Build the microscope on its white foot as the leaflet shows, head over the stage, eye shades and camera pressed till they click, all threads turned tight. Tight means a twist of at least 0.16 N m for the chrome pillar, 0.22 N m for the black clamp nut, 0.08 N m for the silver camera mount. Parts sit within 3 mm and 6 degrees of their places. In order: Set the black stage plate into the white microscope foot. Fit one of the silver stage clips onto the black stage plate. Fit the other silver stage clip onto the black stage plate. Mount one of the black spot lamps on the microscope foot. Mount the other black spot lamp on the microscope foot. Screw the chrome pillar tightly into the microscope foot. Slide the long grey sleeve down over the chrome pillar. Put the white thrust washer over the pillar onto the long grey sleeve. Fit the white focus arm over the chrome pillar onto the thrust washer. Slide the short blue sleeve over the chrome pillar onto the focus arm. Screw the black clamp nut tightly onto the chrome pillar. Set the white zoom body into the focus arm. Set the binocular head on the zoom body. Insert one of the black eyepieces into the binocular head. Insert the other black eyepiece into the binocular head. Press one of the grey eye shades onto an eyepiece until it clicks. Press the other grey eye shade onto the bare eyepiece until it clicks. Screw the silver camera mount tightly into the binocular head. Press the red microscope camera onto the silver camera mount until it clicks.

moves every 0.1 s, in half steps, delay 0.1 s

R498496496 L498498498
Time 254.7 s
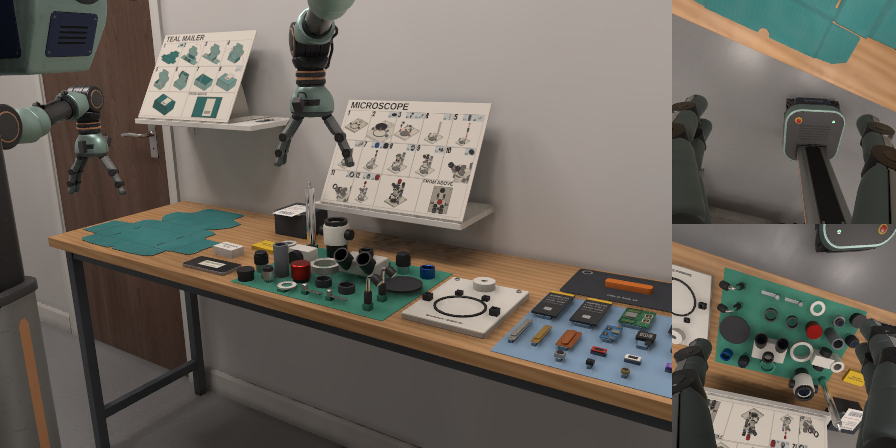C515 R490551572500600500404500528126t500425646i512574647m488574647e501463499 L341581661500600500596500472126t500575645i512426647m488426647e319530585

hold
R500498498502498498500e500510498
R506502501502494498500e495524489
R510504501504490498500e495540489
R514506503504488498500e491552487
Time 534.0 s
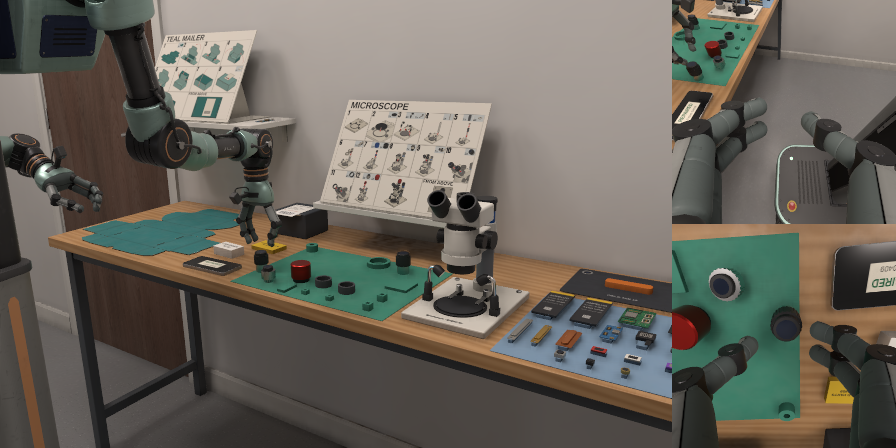C515 R453608623500600500419500559046t500468646i512531646m488531647e417536553 L359578600577547457451500413030t500524645i512477646m488477646e271527562

hold
R498512498
R496528498
R496538498
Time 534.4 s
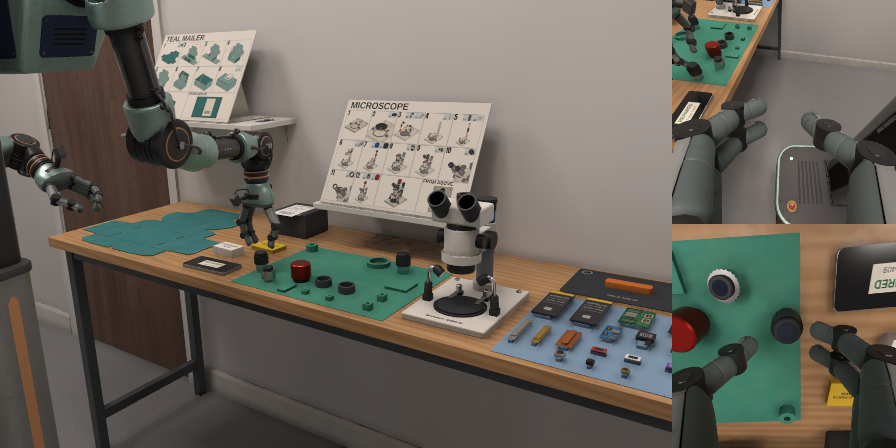C515 R453610623500600500419500559046t500468646i512531646m488531647e418536553 L359578600577547457451500413030t500524645i512477646m488477646e270527562

R496542498500500502500
R498540498
R500528498500500500500
R498514498
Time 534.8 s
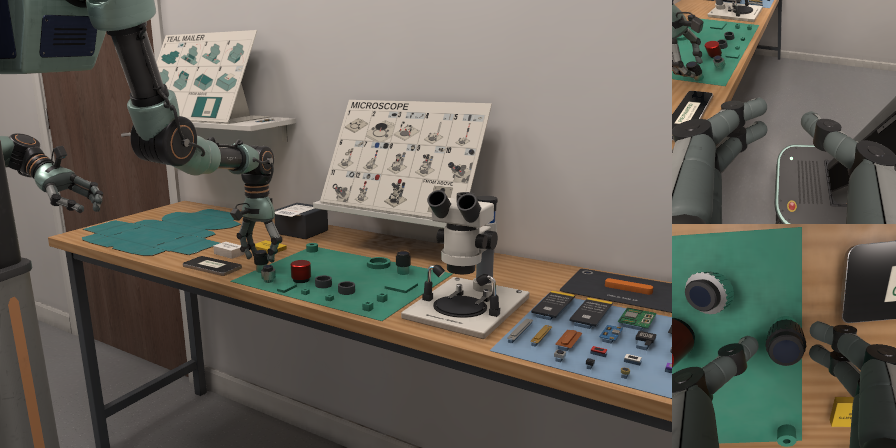C515 R453618623500600500419500559046t500468646i512531646m488531647e419536554 L359578600577547457451500413030t500524645i512477646m488477646e271527562

R498504498
hold
hold
Rt500504500i500496500m500496500
Rt500505500i500495500m500495500
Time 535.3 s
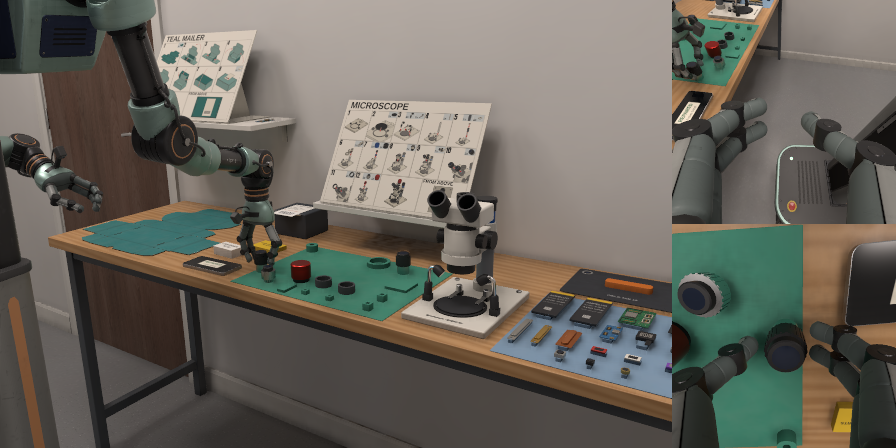C515 R453620623500600500419500559046t500468646i512531646m488531647e420536555 L359578600577547457451500413030t500524645i512477646m488477646e270527562

Rt500505500m500495500
Rt500505500i500495500m500495500
Rt500505500i500495500m500495500
Rt500505500m500495500
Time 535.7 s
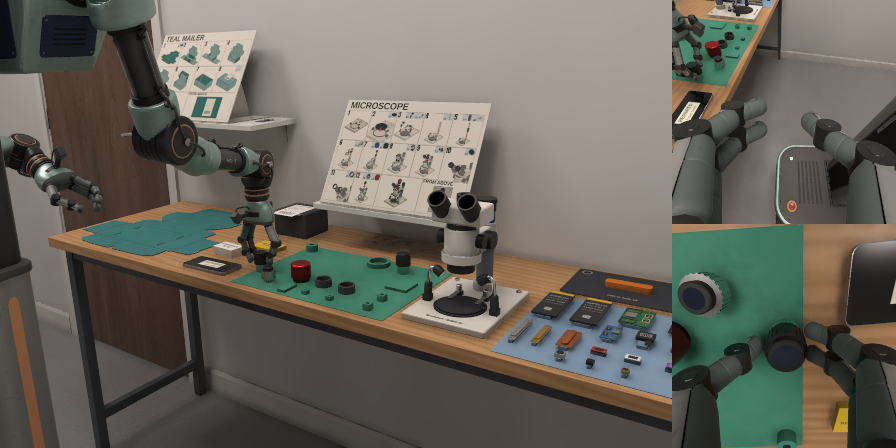C515 R453620623500600500419500559034t500474646i512525646m488525647e420536555 L359578600577547457451500413030t500524645i512477646m488477646e270527562

Rt500505500i500495500m500495500
Rt500500499i500495500m500499500
Rt500502499i500499500m500498499
Rt500508498i500496499m500494498
Rt500515496i500493498m500490497
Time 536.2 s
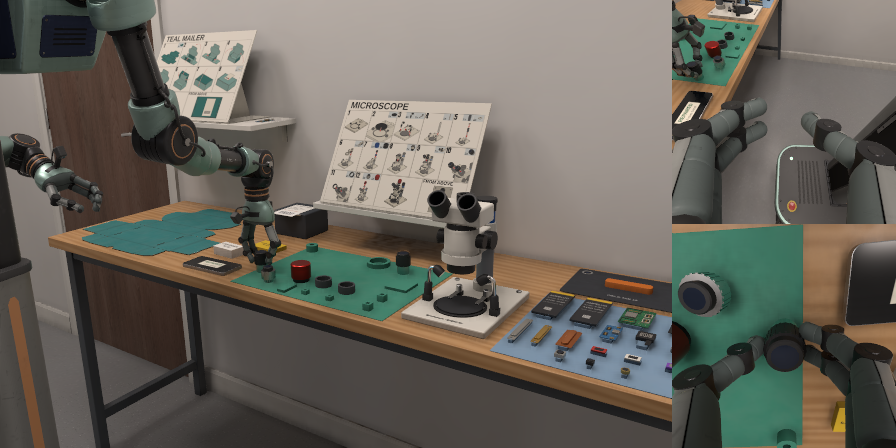C515 R453620623500600500419500559030t500475646i512521647m488523647e420536555 L359578600577547457451500413030t500524645i512477646m488477646e270527562

Rt500513496i500493497
Rt500513496i500491497m500490497
Rm500489497
hold
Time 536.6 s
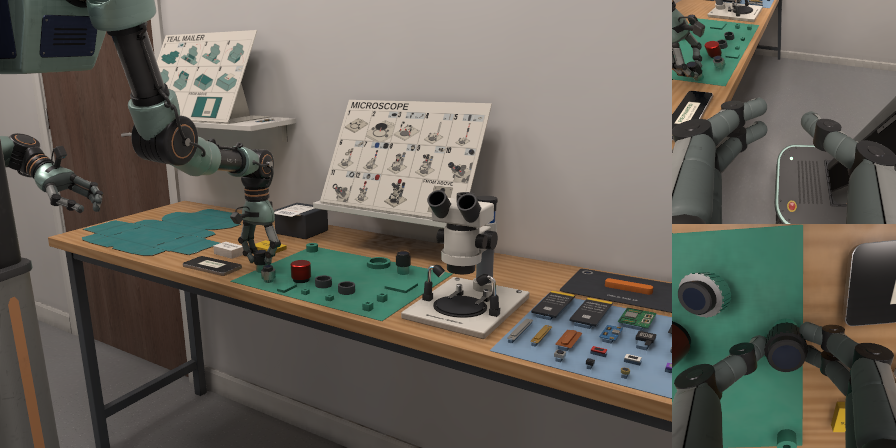C515 R453620623500600500419500559027t500478645i512521646m488522647e420536555 L359578600577547457451500413030t500524645i512477646m488477646e270527562

hold
R500482496502500498500t500513495i500490497m500488497
R503464490504500496500t500514495
R508448479509500493500
R515436467515500489500i500489497m500488496
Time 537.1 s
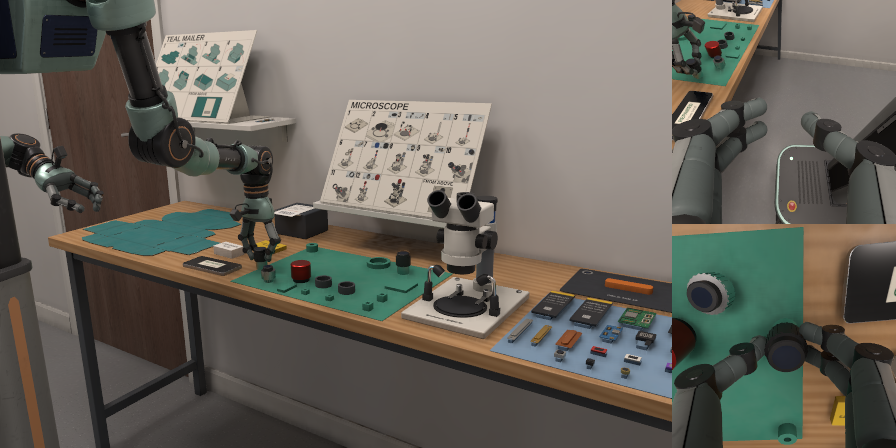C515 R453616622501600501419500559027t500478645i512521646m488522647e418537552 L359578600577547457451500413030t500524645i512477646m488477646e270527562

R518428458519500488500t500516494i500488496m500486495
R520424454522500484500
R523420450524500482500
R525416448526500482500
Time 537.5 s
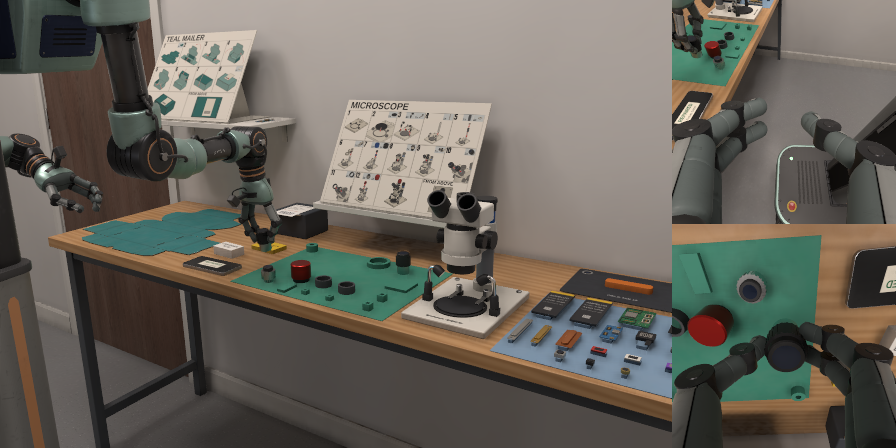C515 R457602615510598514419500559026t500478645i512521646m488522647e412540537 L359578599577547457451500413030t500524645i512477646m488477646e270527562

R527414444526500480500
R527416446526500480500
R525416448526500482500
R525414448526500482500
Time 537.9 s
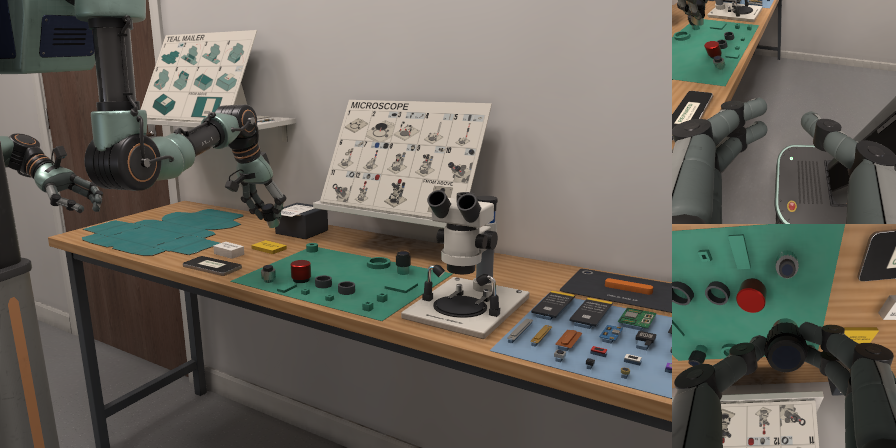C515 R462584604523592532419500558026t500478645i512521646m488522647e412540515 L359578600577547457451500413030t500524645i512477646m488477646e271527562

R525414446528500481500
R525416446526500480500
R522426454524500482500
R518440463519500486500
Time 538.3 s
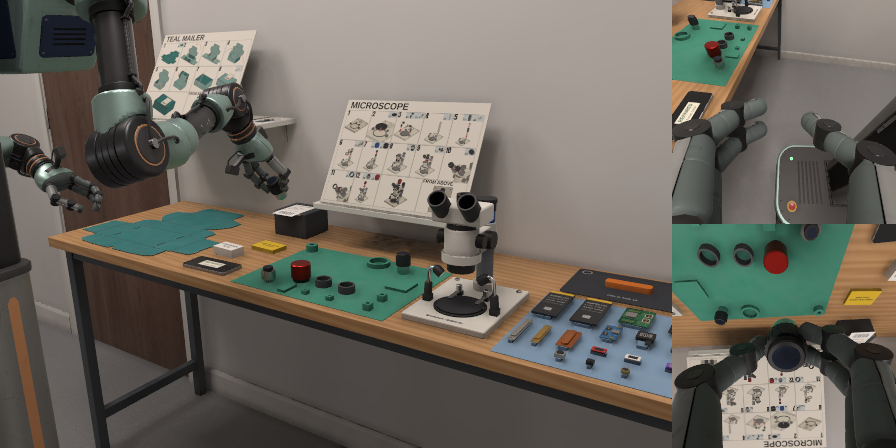C515 R468566593535580549419500558026t500478645i512521646m488522647e425530489 L359578599577547457451500413030t500524645i512477646m488477646e271527562

R513454473515500489500
R510464481511500493500
R505482490506500497500
hold
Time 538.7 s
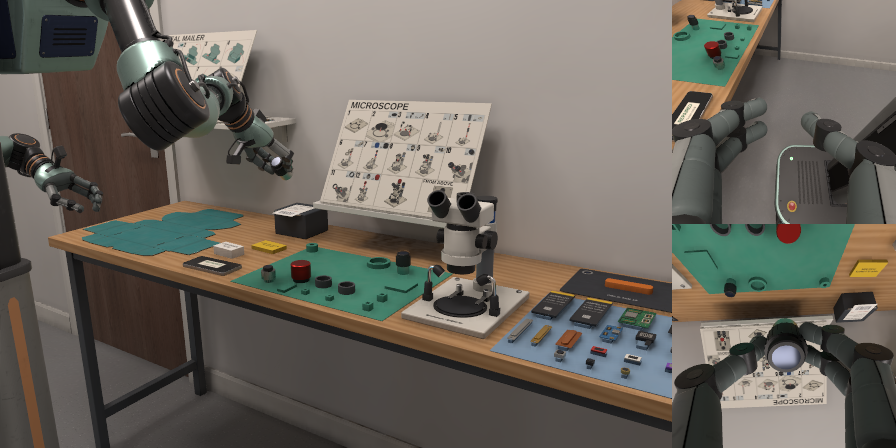C515 R471556587541571557419500558026t500478645i512521646m488522647e446512474 L359578599577547457451500413030t500524645i512477646m488477646e271527562

R500498500
hold
B500499500
B499494500
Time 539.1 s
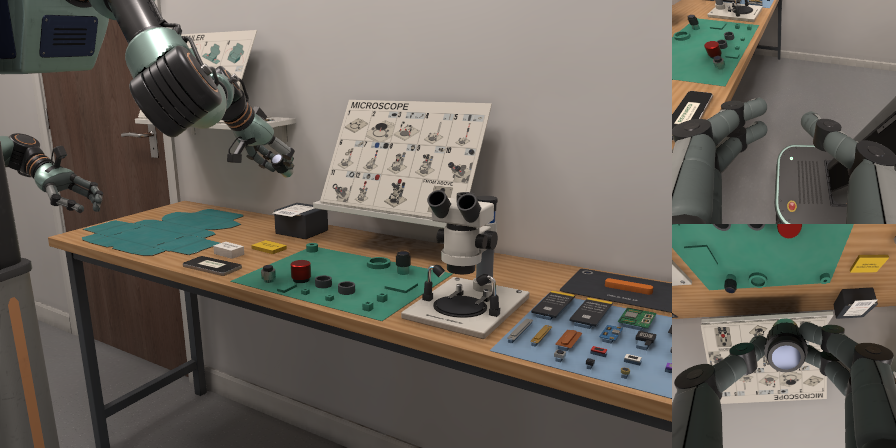C515 R471555587541570558419499558026t500478645i512521646m488522647e448509474 L359578599577547457451500413030t500524645i512477646m488477646e271527562

B498485500
B497474500
B496463500
B494453501
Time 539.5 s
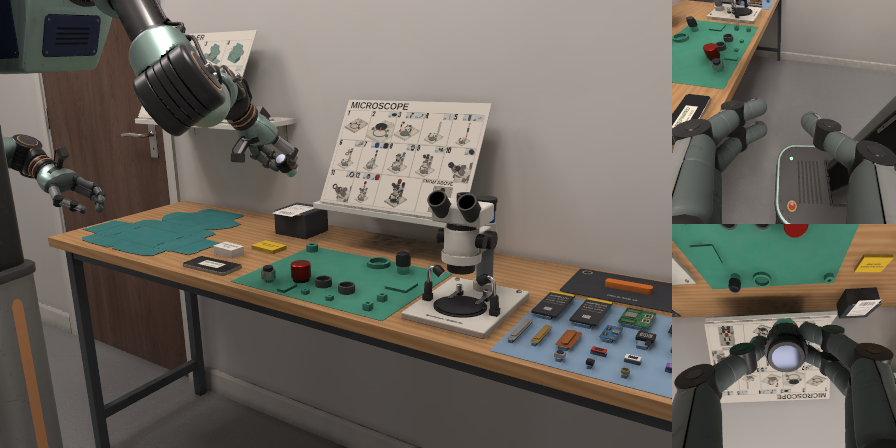C515 R475555584542570558419500558026t500478645i512521646m488522647e453509470 L362578597577546457451500413030t500524645i512477646m488477646e275527559

R507502493 B493445501
B493438501
B493436500
B492434500
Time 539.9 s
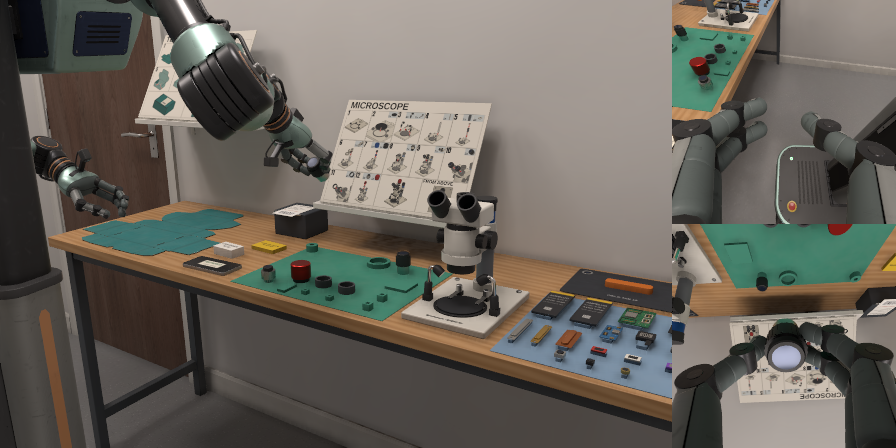C515 R494555571541570558419500558026t500478645i512521646m488522647e471509457 L382578583577547457451500413030t500524645i512477646m488477646e294527545

B491431501
B492431501
B493435501
B493439500
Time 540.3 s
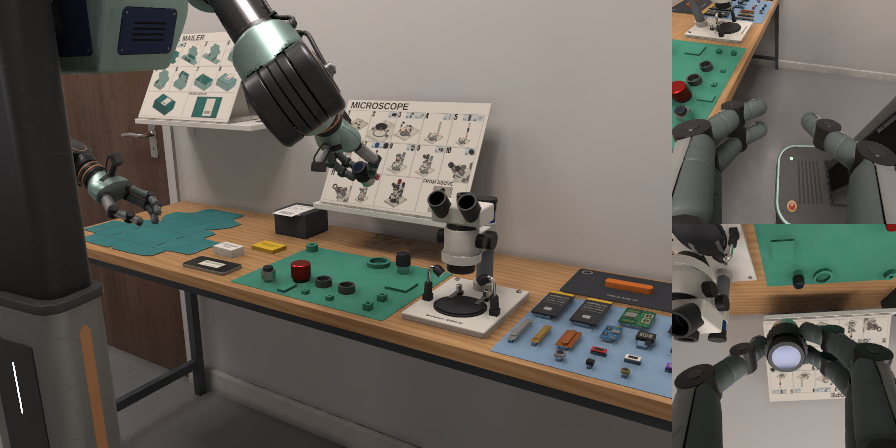C515 R517555554541570558419500558026t500478645i512521646m488522647e494509441 L405578566577547457451500413030t500524645i512477646m488477646e316527529

B493447500
B494454500
B496464501
L494500503 B498475501
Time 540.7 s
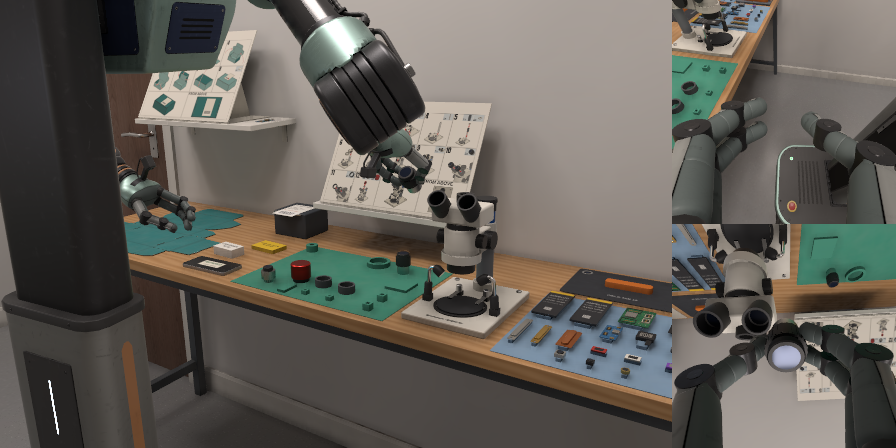C515 R537555540541570558418499558026t500478645i512521646m488522647e513509427 L425578552577547457452500413030t500524645i512477646m488477646e336527515

B498485500
hold
hold
hold
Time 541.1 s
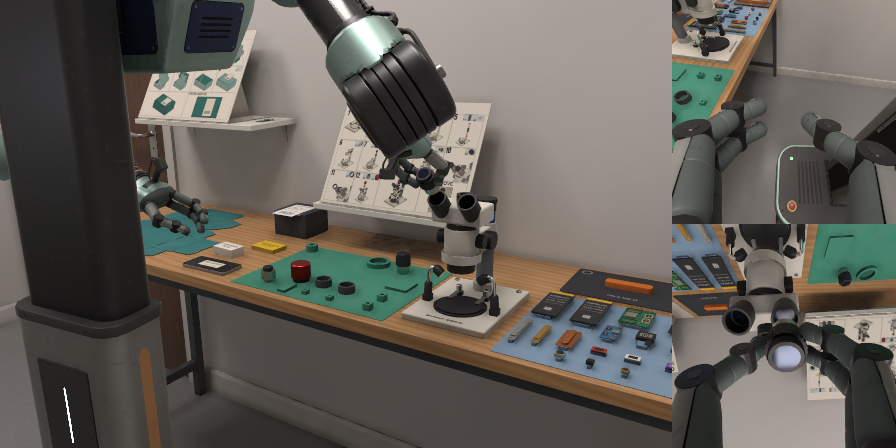C515 R543555536541570558418499558026t500478645i512521646m488522647e519510423 L430578548577547457452500412030t500524645i512477646m488477646e341527511

hold
hold
hold
R510508499
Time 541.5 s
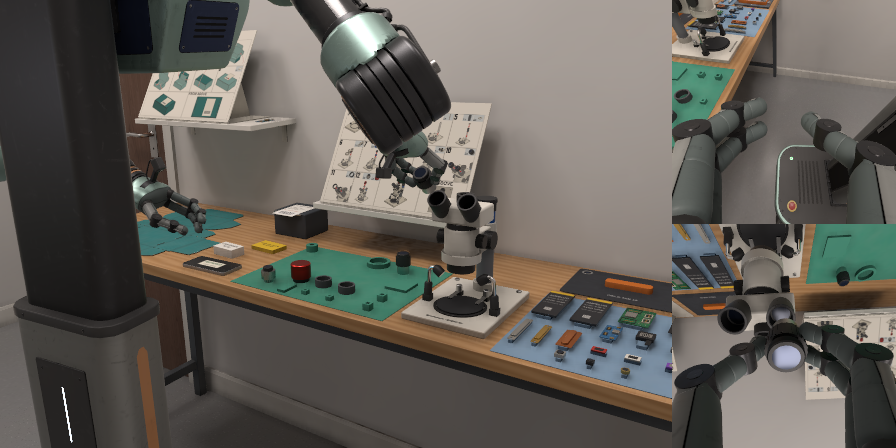C515 R542555537541570558418500558026t500478645i512521646m488522647e519509423 L429578549577547457452500413030t500524645i512477646m488477646e341527511

R514514501
R510510503
hold
hold
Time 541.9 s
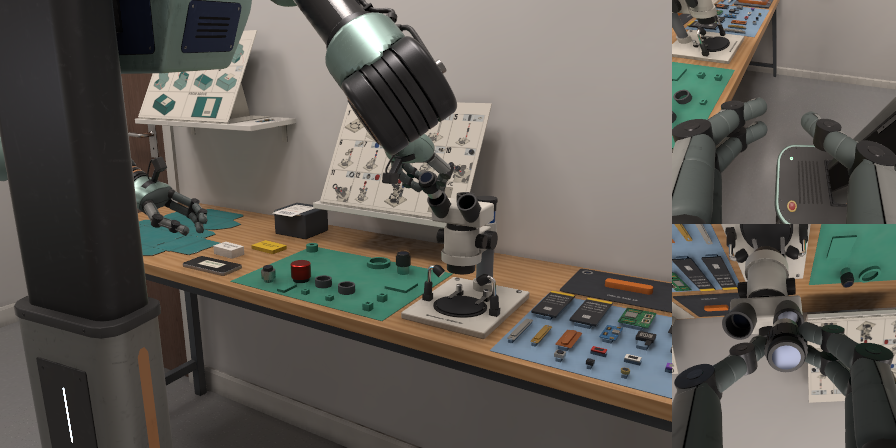C515 R545557537541570558418499558026t500478645i512521646m488522647e520509423 L430578548577547457452500412030t500524645i512477646m488477646e342527511

hold
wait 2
R498498502
R496498504
hold
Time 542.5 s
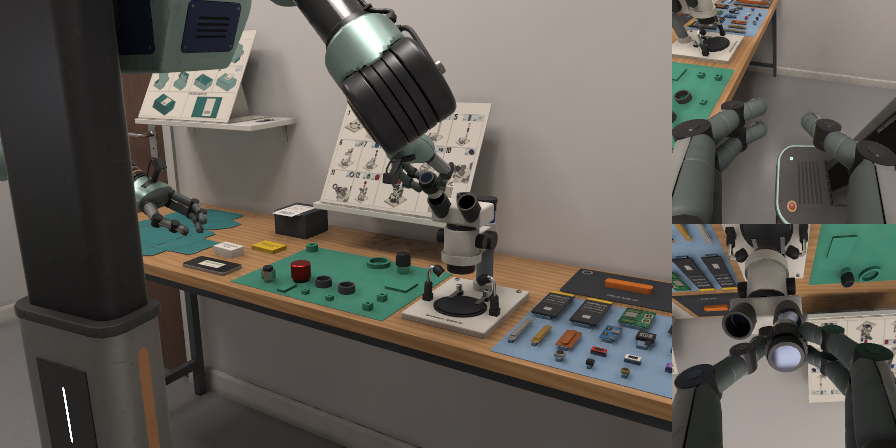C515 R544557537541570558418499558026t500478645i512521646m488522647e520510424 L430578548577547457452500412030t500524645i512477646m488477646e342527511

hold
hold
R503508506
R507516513
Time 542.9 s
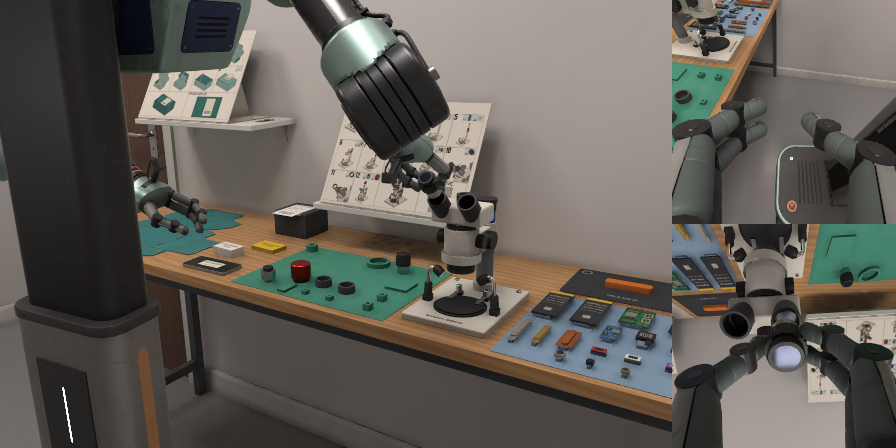C515 R544557537541570558418499558026t500478645i512521646m488522647e519511424 L430578548577547457452500412030t500524645i512477646m488477646e342527511

R505518515
R505512513
R505510511
R507512511
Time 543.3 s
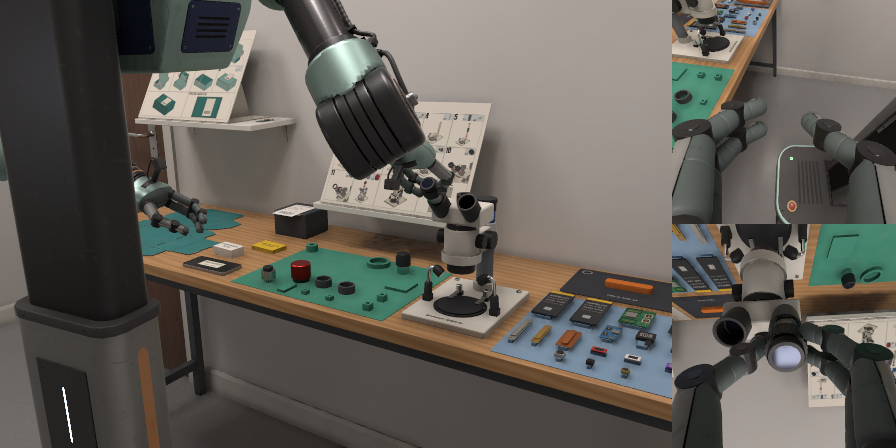C515 R545561540541570558418499558026t500478645i512521646m488522647e512517427 L430578548577547457452500412030t500524645i512477646m488477646e342527511

R509516513
R511516513
R505510509
R502502502
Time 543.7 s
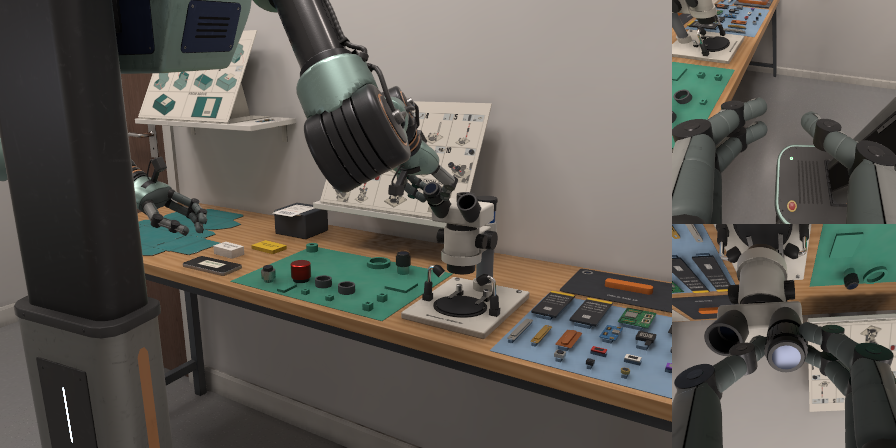C515 R548564542541570558418499558026t500478645i512521646m488522647e509521430 L430578548577547457452500412030t500524645i512477646m488477646e342527511

hold
hold
Rt500512496i500491497m500490497
Rt500504499i500497499m500497499
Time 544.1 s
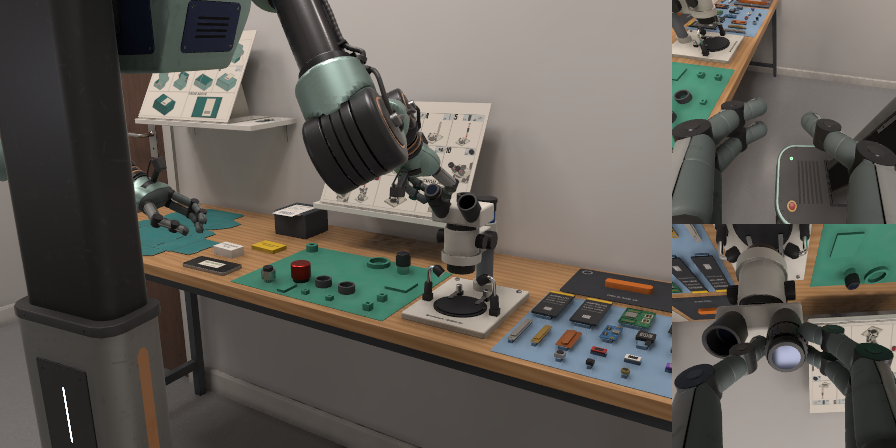C515 R548564543541570558418499558026t500478645i512521646m488522647e509522431 L430578548577547457452500412030t500524645i512477646m488477646e342527511

Rt500499500i500501500m500501500
Rt500498500i500502500m500502500
Rt500497500i500503500m500503500
Rt500496500i500504500m500504500
Rt500495500i500505500m500504500
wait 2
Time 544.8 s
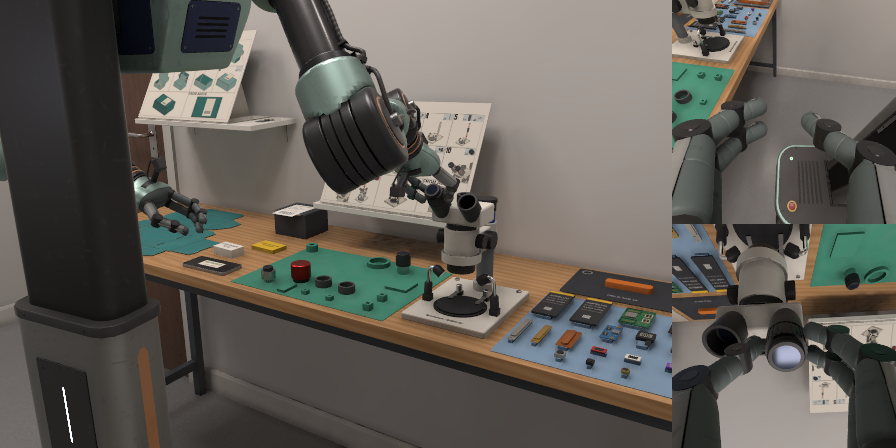C515 R548564543541570558418499558036t500473646i512526646m488527647e509522431 L430578548577547457452500412030t500524645i512477646m488477646e342527511

hold
hold
hold
R491486489t500497500i500503500m500503500
R484472478
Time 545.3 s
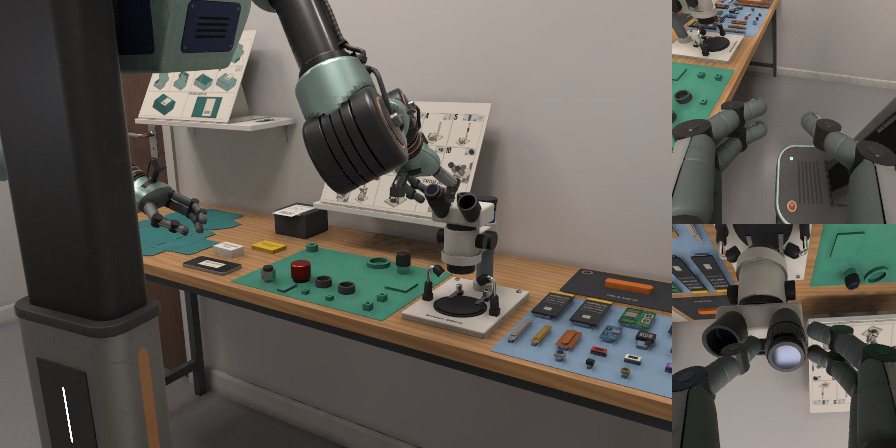C515 R548564543541570558418499558041t500471646i512528646m488528647e509522431 L430578548577547457452500412030t500524645i512477646m488477646e342527511

R480458474t500498500
R482452476
R486454481
R491462489
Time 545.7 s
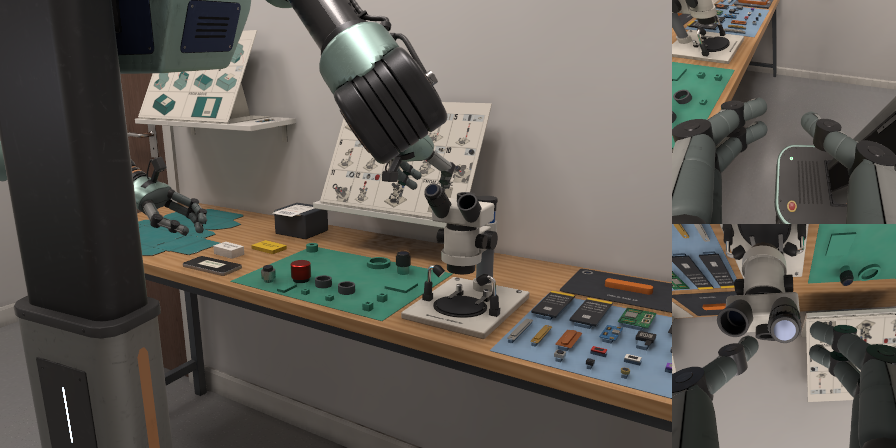C515 R544555538541570559418500558046t500468646i512531646m488531647e518512425 L430578548577547457452500413030t500524645i512477646m488477646e342527511

R494478495
hold
hold
hold
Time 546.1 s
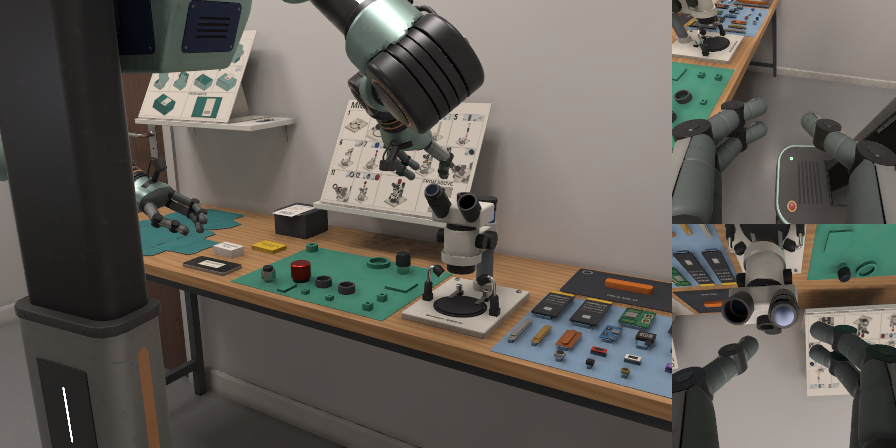C515 R543552537541570558418499558046t500468646i512531646m488531647e527504424 L430578548577547457452500412030t500524645i512477646m488477646e342527511

B504502500
R500498500 B516505500
B532509500
B544512500
